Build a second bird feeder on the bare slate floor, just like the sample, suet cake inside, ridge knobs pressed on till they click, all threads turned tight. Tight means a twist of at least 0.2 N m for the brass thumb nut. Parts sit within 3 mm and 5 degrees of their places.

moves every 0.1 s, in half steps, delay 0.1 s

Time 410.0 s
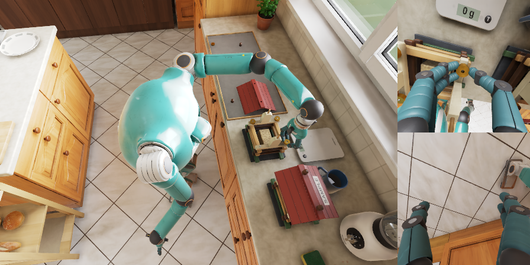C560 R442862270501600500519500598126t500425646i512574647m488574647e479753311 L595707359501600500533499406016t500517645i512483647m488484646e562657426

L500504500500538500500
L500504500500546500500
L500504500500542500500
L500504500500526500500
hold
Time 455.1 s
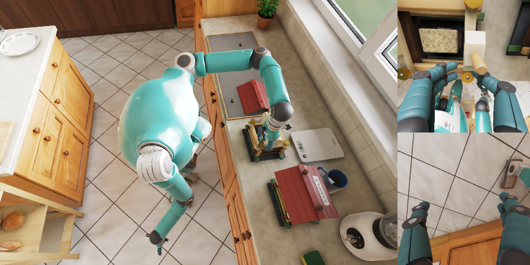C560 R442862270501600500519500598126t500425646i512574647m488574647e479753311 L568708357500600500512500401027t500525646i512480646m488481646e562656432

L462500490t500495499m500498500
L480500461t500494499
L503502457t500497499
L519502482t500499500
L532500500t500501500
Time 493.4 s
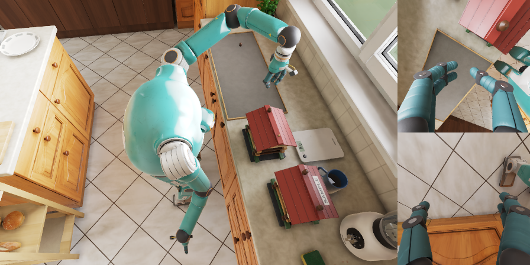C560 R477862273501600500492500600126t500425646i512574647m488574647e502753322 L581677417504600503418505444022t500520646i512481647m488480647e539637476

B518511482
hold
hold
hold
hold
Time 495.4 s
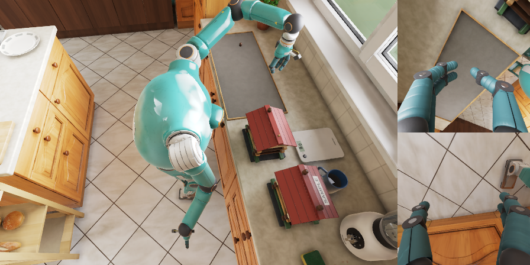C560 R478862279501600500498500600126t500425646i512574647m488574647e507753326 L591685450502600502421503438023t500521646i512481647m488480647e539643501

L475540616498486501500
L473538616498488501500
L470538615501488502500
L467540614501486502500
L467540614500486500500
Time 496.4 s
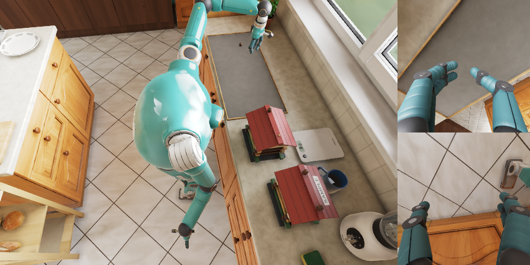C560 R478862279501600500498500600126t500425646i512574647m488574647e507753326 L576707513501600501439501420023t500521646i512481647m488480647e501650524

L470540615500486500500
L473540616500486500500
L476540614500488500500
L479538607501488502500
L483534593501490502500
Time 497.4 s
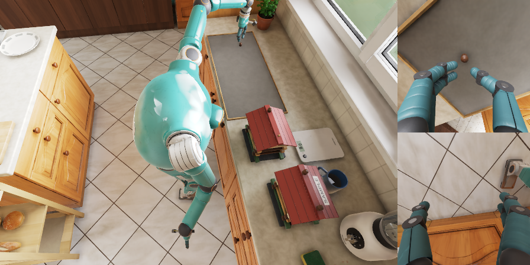C560 R479862279501600500498500600126t500425646i512574647m488574647e507753326 L565724562500600500455500411023t500521646i512481647m488480647e501654525

hold
L507514492500498500500
L513530486
L512538488
L508534493
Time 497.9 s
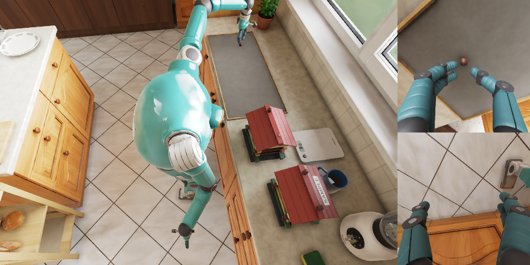C560 R478862279501600500498500600126t500425646i512574647m488574647e507753326 L566727560500600500456500410023t500521646i512481647m488480647e502655525

L502530496
L501522497
hold
hold
L498500501
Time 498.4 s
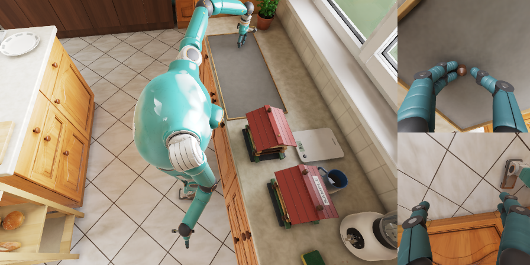C560 R478862279501600500498500600126t500425646i512574647m488574647e507753326 L567734559500600500456500410023t500521646i512481647m488480647e504657525

hold
hold
hold
Lt500494500i500505500m500506500
hold
Lt500494500i500505500m500506500
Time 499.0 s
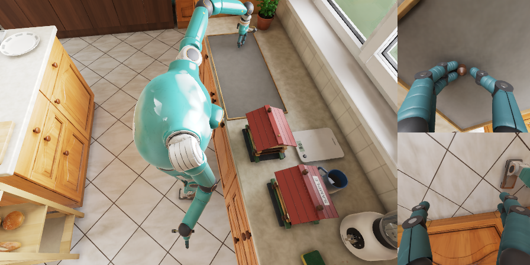C560 R478862279501600500498500600126t500425646i512574647m488574647e507753326 L567734559500600500456500410018t500518646i512483647m488483647e503657525

Lt500494500i500505500m500506500
Lt500494500i500505500m500506500
Lt500499499i500501499m500506499
Lt500494497i500504498m500504498
Lt500486493i500510496m500510495
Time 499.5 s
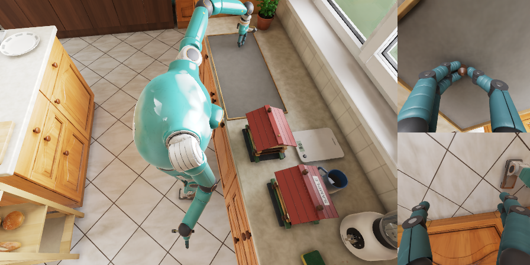C560 R478862279501600500498500600126t500425646i512574647m488574647e507753326 L567734559500600500456500410009t500514646i512486647m488489648e503657525

Lt500478489i500515494m500514493
Lt500478489i500517493m500515493
L501488497t500480490
L501470495
L503452477
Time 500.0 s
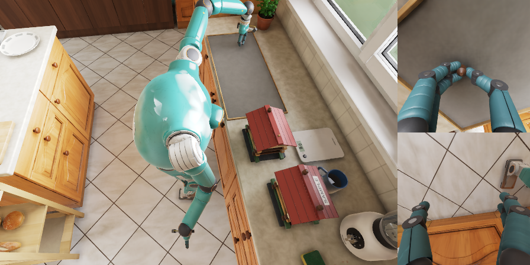C560 R478862279501600500498500600126t500425646i512574647m488574647e507753326 L567732559500600500456500410005t500511645i512487646m488490646e503657525

L506440448
L508434419
L509434397500498500500
L511436387
L511436385
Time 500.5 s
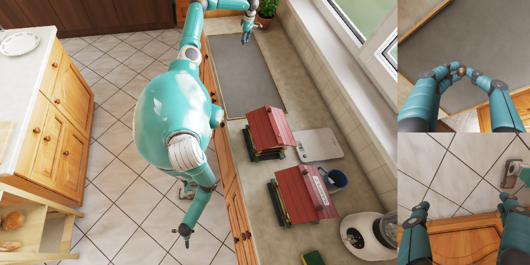C560 R478862279501600500498500600126t500425646i512574647m488574647e507753326 L569716540501600501457501410005t500511645i512487646m488490646e496651525

L512438386
L516440384497498502500
L524444382
L531450382e553492488
L538456383
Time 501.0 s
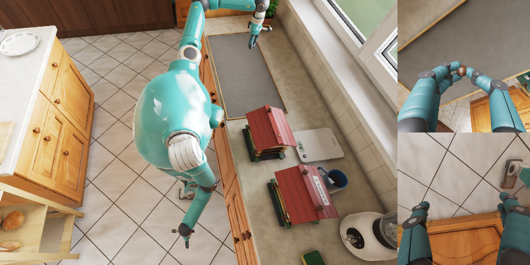C560 R478862279501600500498500600126t500425646i512574647m488574647e507753326 L573699508500600500458500409005t500511645i512487646m488490646e499648524

L545460383500498500500
L548466384
L550464383
L546466380i500518492e589488450
L539468380e584480442
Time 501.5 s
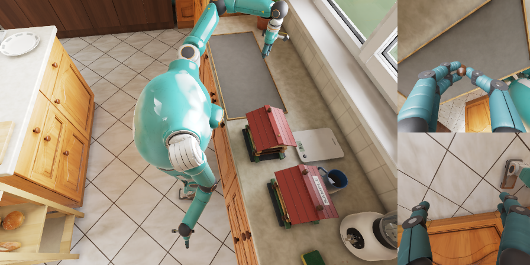C560 R478862279500600500498500600126t500425646i512574647m488574647e507753326 L585689476500600500458500409005t500511645i512487646m488490646e521647516

L525470376500498500500e576482439
L511476373e568482437
L499478371e559480435
L490482372e554482434
L485484372498498501500e552480426
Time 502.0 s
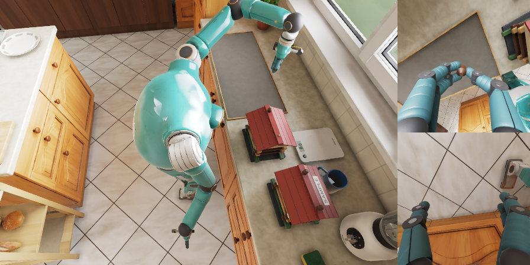C560 R479862279501600500498500600126t500425646i512574647m488574647e507753326 L588682442500600501459501409005t500511645i512487646m488490646e540642499

L484486370e549480418
L484484370e544478412
L483490371
L484494373500498500500
L484500370
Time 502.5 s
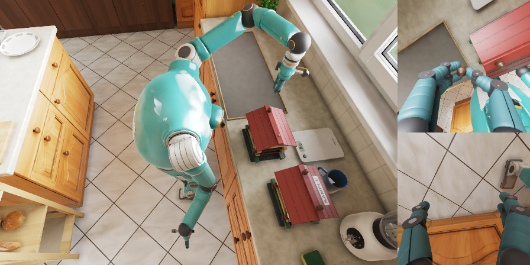C560 R478862279500600500498500600126t500425646i512574647m488574647e507753326 L583678406499600501460500408005t500511645i512487646m488490646e553636476

L483508368
L483512371
L484512377
L484512386499498498500e497496395
L486510404
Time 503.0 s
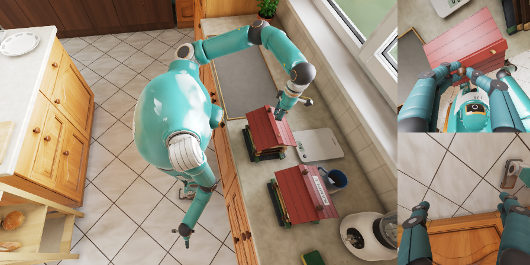C560 R478862279500600500498500600126t500425646i512574647m488574647e507753326 L578681372499600501461501408005t500511645i512487646m488490646e558635445

L490508427
L494506455
L499502482
hold
hold
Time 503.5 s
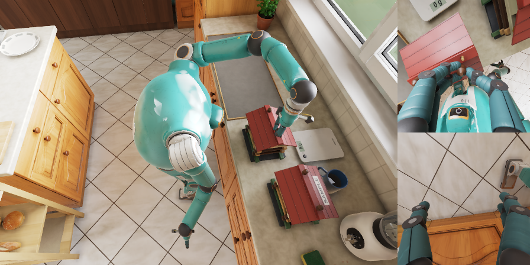C560 R478862279501600500498500600126t500425646i512574647m488574647e507753326 L576682358500600501462501408005t500511645i512487646m488490646e556635429

Lt500482491
L503504498499500498500
L509510495499500494500
L512512493500500493500
L512512493500500493500
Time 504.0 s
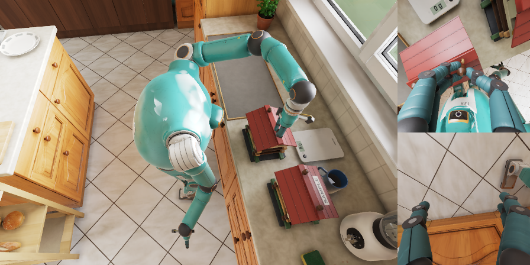C560 R478862279501600500498500600126t500425646i512574647m488574647e507753326 L577683357503600500462501408005t500511645i512487646m488490646e556635429

L509510495501500495500
L503508498501500497500
L500506500
L500508500
L500508500
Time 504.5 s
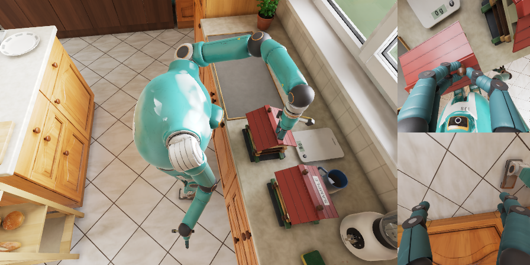C560 R478862279501600500498500600126t500425646i512574647m488574647e507753326 L579686357506600500462503408005t500511645i512487646m488490646e556636428

L500508500
L500510500
L500510500
L500508500
Li500519491
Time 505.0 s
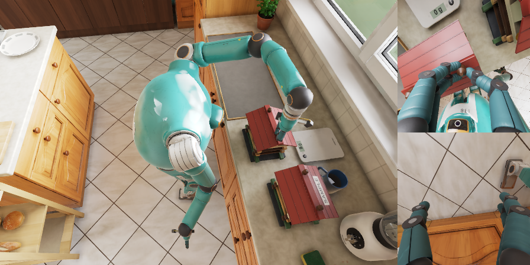C560 R478862279501600500498500600126t500425646i512574647m488574647e507753326 L579688357506600500462503408005t500511645i512487646m488490646e557637428

hold
hold
Lt500491496i500510496m500508497
Lt500499500i500500501m500500501
Lt500501500i500498500m500498500
Lt500502500i500497500m500497500
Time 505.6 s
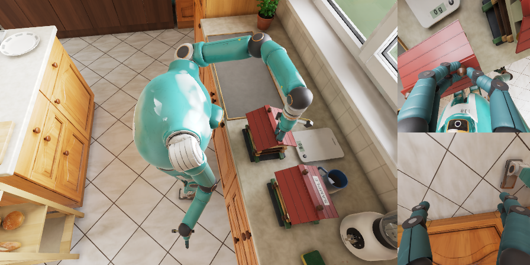C560 R478862279501600500498500600126t500425646i512574647m488574647e507753326 L579688357506600500462503408007t500512645i512486647m488489647e557637428

Lt500503499i500497499m500497499
Lt500506500i500495500m500493500
Lt500507500i500495500m500492500
Lt500504500i500498500m500494500
Lt500502500
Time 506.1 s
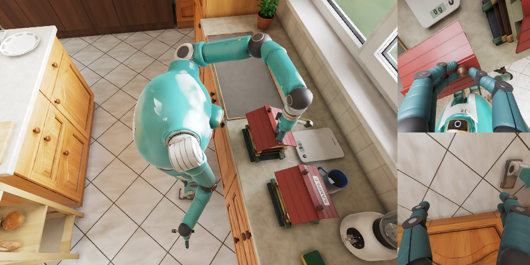C560 R478862279501600500498500600126t500425646i512574647m488574647e507753326 L579688357506600500462503408021t500519645i512480646m488482646e557637428

Li500501500m500499500
L500494500499500503500
L500482500499500510500t500498500i500501500m500501500
L502472503500500512500t500500501
L505468509
L508474518498500501500t500501500
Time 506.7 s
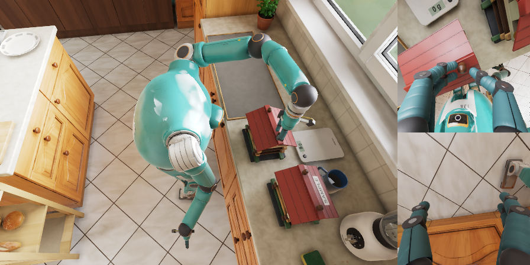C560 R478862279501600500498500600126t500425646i512574647m488574647e507753326 L579685357500600500462500408021t500519645i512481646m488481646e556637427

L513486530
L513500530
L506506515
L501510502
L500512500
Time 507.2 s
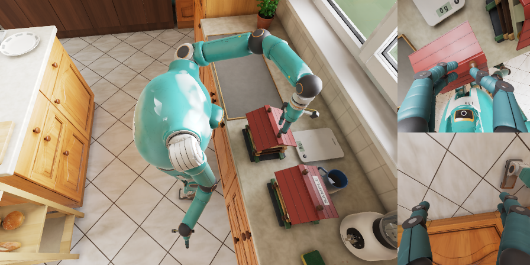C560 R478862279501600500498500600126t500425646i512574647m488574647e507753326 L581682362500600499462499408021t500520645i512481646m488481646e557636432

L500516500
L501520502
L501522502
Lt500503502
L504512502t500504503
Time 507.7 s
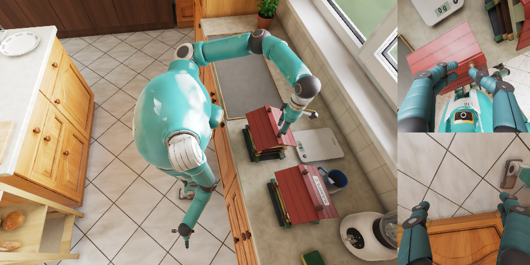C560 R478862279501600500498500600126t500425646i512574647m488574647e507753326 L581683362500600498462498408019t500518644i512481646m488481646e558637433

L502500503
L501496502t500504503
L500496500t500503502
hold
hold
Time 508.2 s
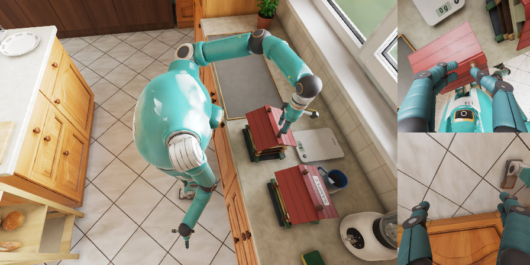C560 R478862279501600500498500600126t500425646i512574647m488574647e507753326 L581682362500600499462499408023t500522647i512481646m488481646e557637433

Lt500498498
L502490499t500505498i500492500m500492500
L502470499t500514498i500484500m500484500
L500448507t500517499i500482500m500482500
L496432521t500512500
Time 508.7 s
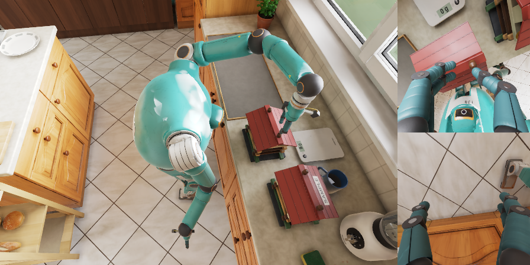C560 R479862279501600500498500600126t500425646i512574647m488574647e507753326 L582679362500600499462499408035t500527645i512475646m488475646e556635432

L494434545
L491452575
L490472589
L490484587e493484583
L491490572e483476570
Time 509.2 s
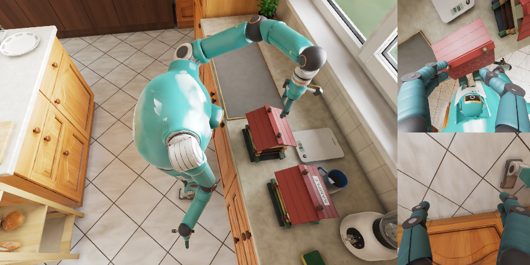C560 R478862279501600500498500600126t500425646i512574647m488574647e507753326 L580665377500600499462499408059t500539645i512462646m488463646e555629444

L492492553e482478552
L494496534
hold
hold
hold
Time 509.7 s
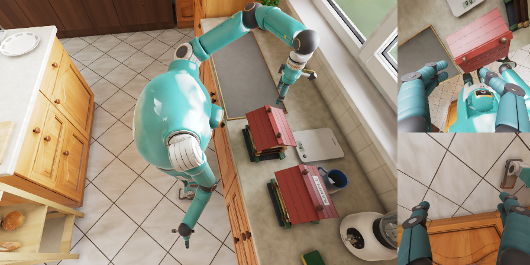C560 R478862279501600500498500600126t500425646i512574647m488574647e507753326 L578663390500600499462499408059t500539645i512462646m488462646e552625457

L500500500
hold
hold
hold
hold
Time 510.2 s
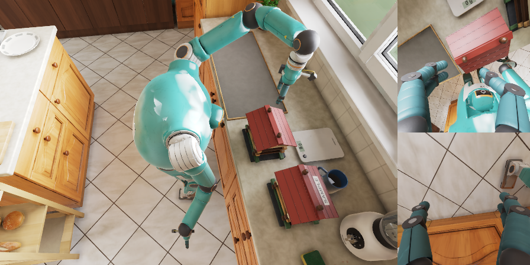C560 R478862279501600500498500600126t500425646i512574647m488574647e507753326 L578663389500600499462499408059t500539645i512462646m488462646e552625457

hold
hold
hold
hold
hold
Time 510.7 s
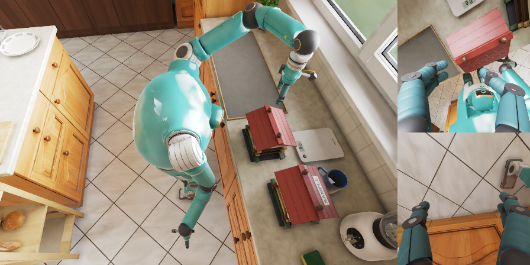C560 R478862279501600500498500600126t500425646i512574647m488574647e507753326 L578663389500600499462499408059t500539645i512462646m488462646e552625457

done
